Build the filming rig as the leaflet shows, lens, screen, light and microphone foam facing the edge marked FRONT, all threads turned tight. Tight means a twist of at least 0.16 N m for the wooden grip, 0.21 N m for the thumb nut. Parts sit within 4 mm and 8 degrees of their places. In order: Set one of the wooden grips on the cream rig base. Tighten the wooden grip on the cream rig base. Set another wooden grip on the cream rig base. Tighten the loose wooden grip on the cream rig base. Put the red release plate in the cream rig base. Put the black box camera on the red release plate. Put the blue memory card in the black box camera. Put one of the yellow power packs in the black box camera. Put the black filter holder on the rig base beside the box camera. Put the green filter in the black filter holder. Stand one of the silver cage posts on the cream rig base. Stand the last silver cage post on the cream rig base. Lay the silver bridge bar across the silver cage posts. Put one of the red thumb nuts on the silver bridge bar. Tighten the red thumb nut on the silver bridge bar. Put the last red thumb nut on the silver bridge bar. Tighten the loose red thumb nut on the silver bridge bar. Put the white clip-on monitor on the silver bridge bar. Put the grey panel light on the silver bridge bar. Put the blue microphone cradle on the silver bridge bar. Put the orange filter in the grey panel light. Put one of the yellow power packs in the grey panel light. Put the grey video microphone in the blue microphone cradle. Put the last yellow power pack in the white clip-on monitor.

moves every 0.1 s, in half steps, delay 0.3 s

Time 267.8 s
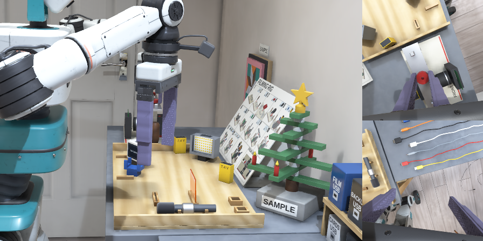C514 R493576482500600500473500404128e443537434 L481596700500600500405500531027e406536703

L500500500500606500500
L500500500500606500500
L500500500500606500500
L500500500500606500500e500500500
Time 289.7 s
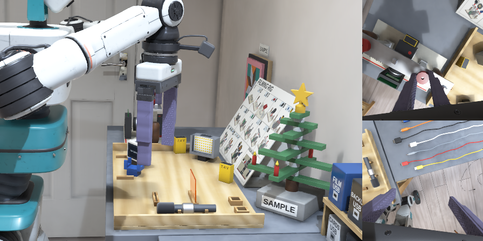C514 R493576482500600500473500404128e443537434 L481597700500600500568500427029e406537703

hold
L502500499500520500500e502492499
L502500499500536500500
L502500499500528500500
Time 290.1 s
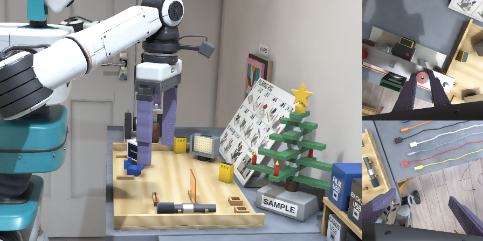C514 R493576482500600500473500404128e443537434 L481597700500600500560500420029e406537703

hold
hold
L500500500500520500500
L500500500500536500500
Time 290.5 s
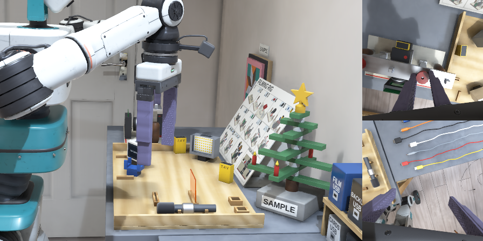C514 R493576482500600500473500404128e443537434 L481597700500600500546501411029e406536703

L500500500500528500500
hold
hold
L502500499500498500510
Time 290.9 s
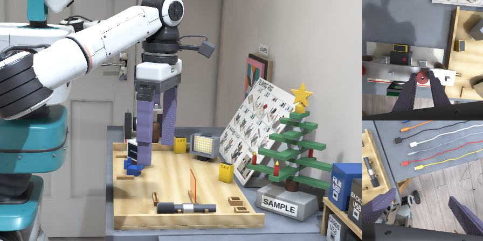C514 R493576482500600500473500404128e443537434 L481597700500600501531501405029e406537703

L502500499500498500509
hold
hold
hold
hold
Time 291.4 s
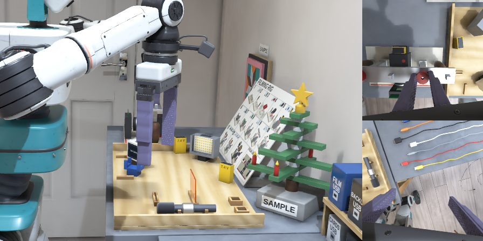C514 R493576482500600500473500404128e443537434 L481597700500600501529501404028e406537703

L498500501500498500500
L498500501500486500500
L500500500500466500500
L500500500500436500500
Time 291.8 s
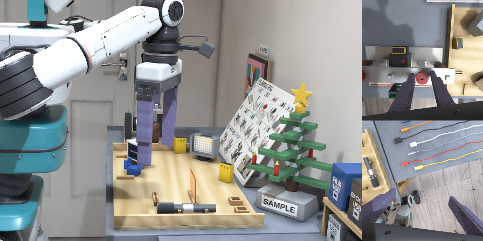C514 R493576482500600500473500404128e443537434 L481597700500600501530501404037e406537703

L500500500500410500500
L500500500500400500500e497496500
L500500500500398500500
L500500500499396498500
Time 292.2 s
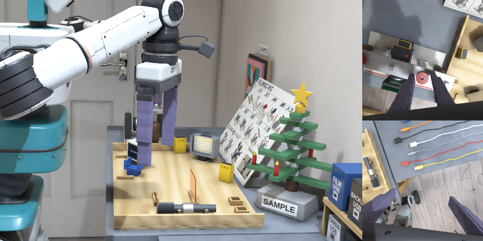C514 R493576482500600500473500404128e443537434 L481597700500600501561501421037e406537703

L500500500499396498500
L500500500500398500500e497498500
L500500500500398500500
L500500500500396500500
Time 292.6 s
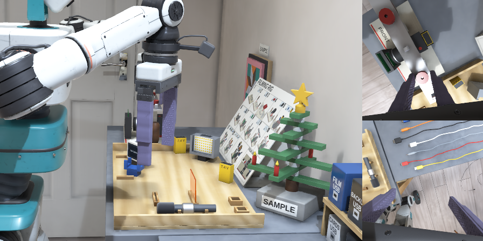C514 R493576482500600500473500404128e443537434 L481597700500600500600500497037e406537703

L500500500500396500500
L500500500500398500500e497496500
L500500500500398500500
L500500500500396500500
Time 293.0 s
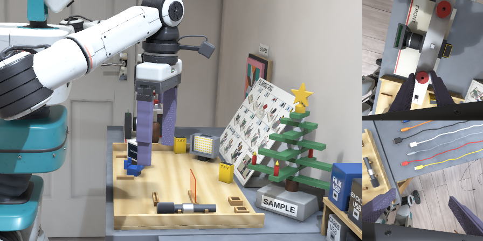C514 R493576482500600500473500404128e443537434 L481597700500600500573500569037e406537703

L500500500500400500500
L500500500500414500500e497498500
L500500500500434500480
L500500500500462500500
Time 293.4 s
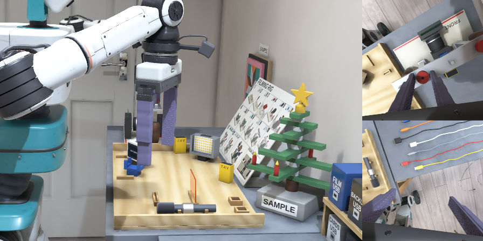C514 R493576482500600500473500404128e443537434 L481597700500600500504500600037e406536703

L500500500500484500500
hold
hold
hold
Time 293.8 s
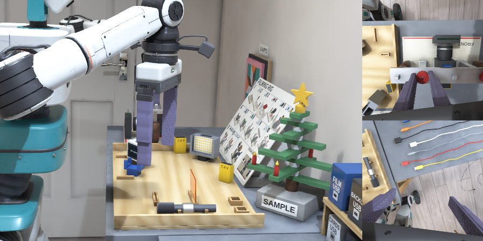C514 R493576482500600500473500404128e443537434 L481597700500600500471500596028e406536703

hold
L499500498500520500500
L499500498500536500500
L502500499500526500500
hold
L502500499
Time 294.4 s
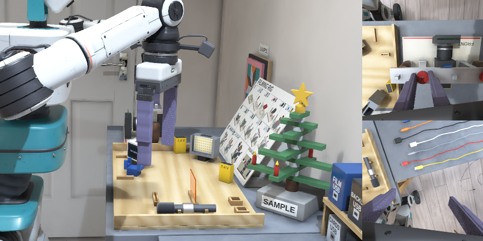C514 R493576482500600500473500404128e443537434 L481597700500600500481500598028e406536703

hold
L502500499500502500516
hold
hold
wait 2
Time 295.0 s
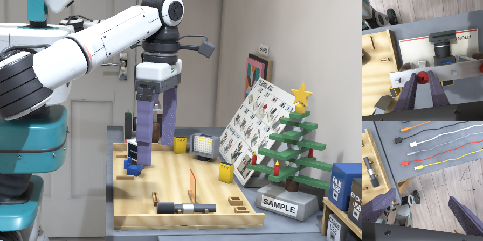C514 R493576482500600500473500404128e443537434 L481597700499600500488500599027e406536703

hold
hold
L500480500
L499458496500502500515
L497452474500510500500e500482497
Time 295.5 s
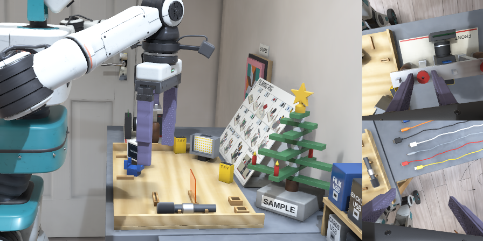C514 R493576482500600500473500404128e443537434 L481597699500600500488500599043e406536703

L493460449500522500500e500482497
L490472419500534500500e503488498
L488486397500542500500e508488497
L488502387500546500500
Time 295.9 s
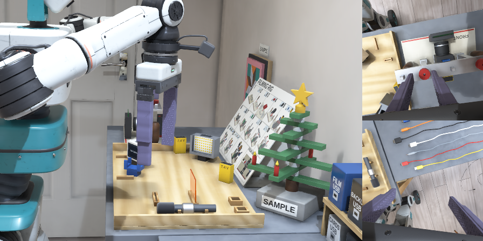C514 R493576482500600500473500404128e443537434 L480589696500600500494500600043e406533702

L488516387498548501500
L487532390498548501500
L487546393498546501500
L489554396497542500500e543482487
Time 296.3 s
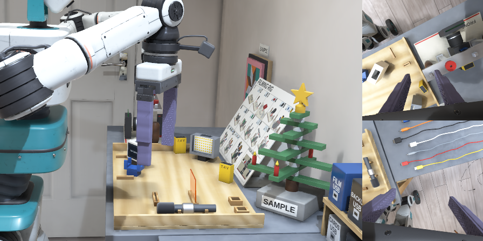C514 R493576482500600500473500404128e443537434 L478587673500600501526499597058e410530701

L490558401497542500500
L490558406497540500500
L491558415496534501500
L494550438497524500500
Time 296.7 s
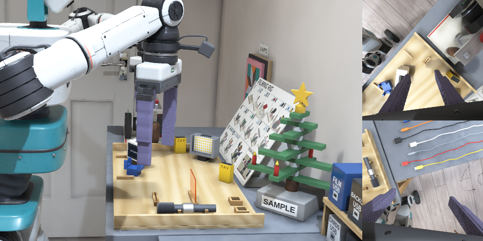C514 R493576482500600500473500404128e443537434 L475597651500600501557499582058e420527698

L496542462497516500500
L498528481
L501514494
L500506500
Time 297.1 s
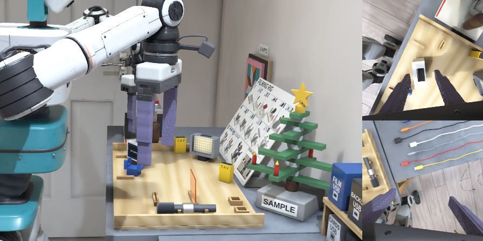C514 R493576482500600500473500404128e443537434 L473608635500600501574499567058e431527694

L500504500
hold
hold
hold
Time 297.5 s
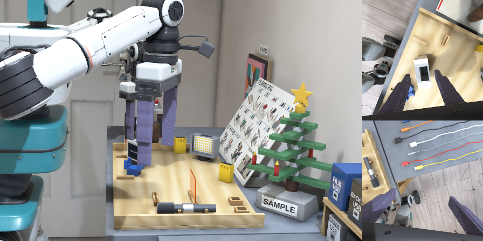C514 R493576482500600500473500404128e443537434 L473611634500600500575500566058e431528694

L500514500
L501530502
L501538502e509508498
L500538500
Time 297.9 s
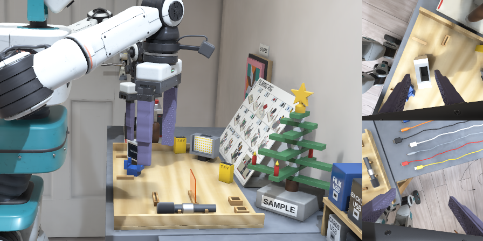C514 R493576482500600500473500404128e443537434 L473613633500600500575500566058e432528694

L500530500
L500522500
hold
L500502500
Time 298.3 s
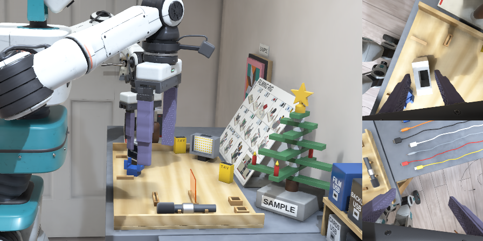C514 R493576482500600500473500404128e443537434 L473620634500600500575500566058e434530694

L500500500500500500463
hold
hold
hold
hold
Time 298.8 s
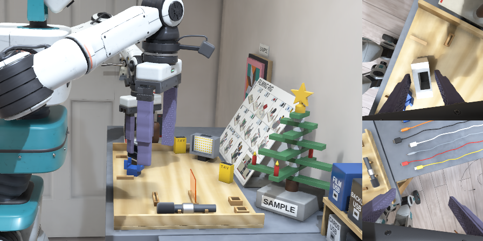C514 R493576482500600500473500404128e443537434 L473622634500600500575500566058e434531694

hold
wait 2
L498478504500502500500
L497454512
L490434536500506500500
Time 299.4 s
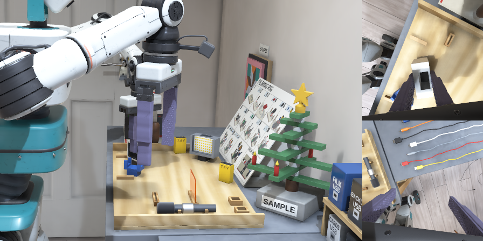C514 R493576482500600500473500404128e443537434 L473622634500600500575500566035e434531694

L482426560500508500500
L479428580500512500500
L479434593503514500500
L482436596503514500500
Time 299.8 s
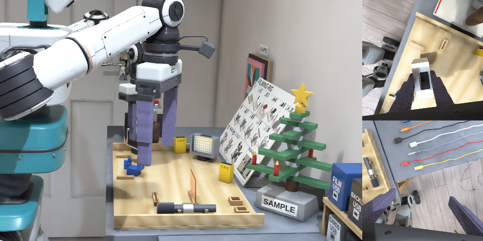C514 R493576482500600500473500404128e443537434 L471609641501600499578500563035e422530698

L483436598501514502500
L485436601501514502500
L488438601501514502500
L492440603504514502500
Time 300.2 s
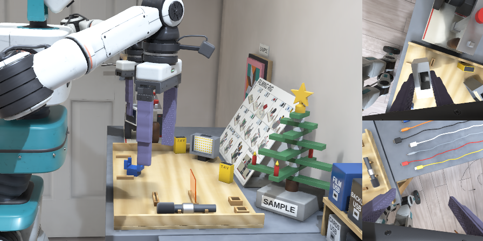C514 R493576482500600500473500404128e443537434 L467596659501600499583499555035e407535703

L495444603504516502500
L499454608503516500500
L501466614503516500500
L505480619503516500500
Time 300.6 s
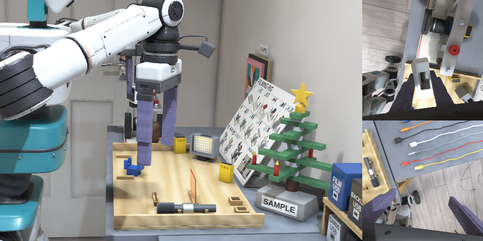C514 R493576482500600500473500404128e443537434 L465583681500600499589500546035e398540704

L510488619503516500500e510482497
L513492620503516500500
L516490620504516499500
L520494619503518500500
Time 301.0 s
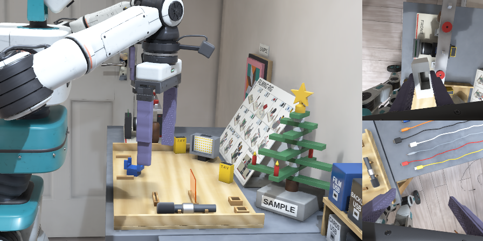C514 R493576482500600500473500404128e443537434 L466576709500600498594501533035e397539704

L525494615503516500500
L523498599506514501500
L522502582507512499500
L520506571504510499500
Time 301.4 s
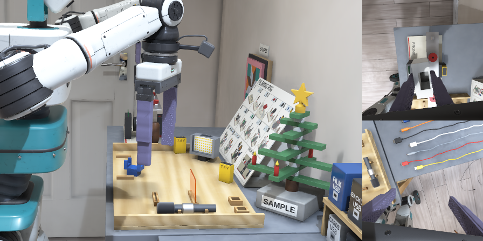C514 R493576482500600500473500404128e443537434 L470575734500600497598501521035e407532702

L516516556503506500500
L513524538504504502500
L507520522
L503510508
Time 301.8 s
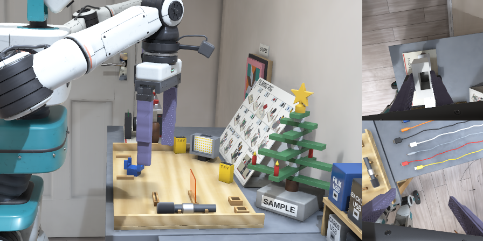C514 R493576482500600500473500404128e443537434 L473577749500600498599500514035e422528698

L501504502
L500502500
L500502500
hold
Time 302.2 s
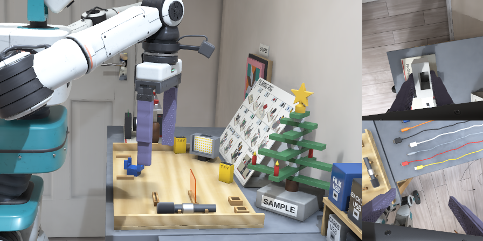C514 R493576482500600500473500404128e443537434 L474580752500600500599500513035e426529697

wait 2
L500500500
L500502500499502498500
L499504498
L499506498
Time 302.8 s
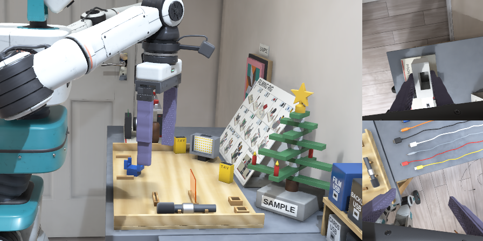C514 R493576482500600500473500404128e443537434 L474580752500600500599500513035e426529697

L500506500
L500508500
L500510500
L499510498
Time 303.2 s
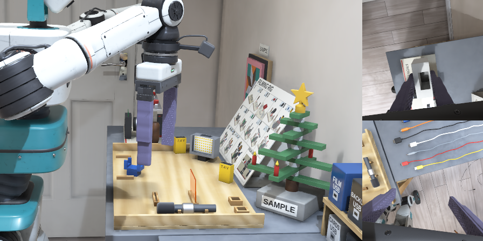C514 R493576482500600500473500404128e443537434 L474581752500600499599500512035e425530698

L499510498
L500510500
L500510500
L500510500
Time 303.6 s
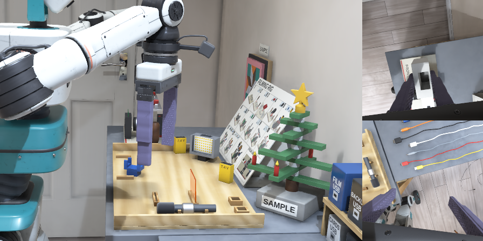C514 R493576482500600500473500404128e443537434 L474584752500600500599500512035e423531698

L500508500
hold
hold
L500500500
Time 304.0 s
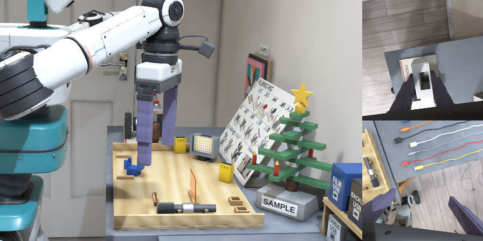C514 R493576482500600500473500404128e443537434 L474586752500600500599500512035e423532699

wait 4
L500502500500500500515
hold
hold
hold
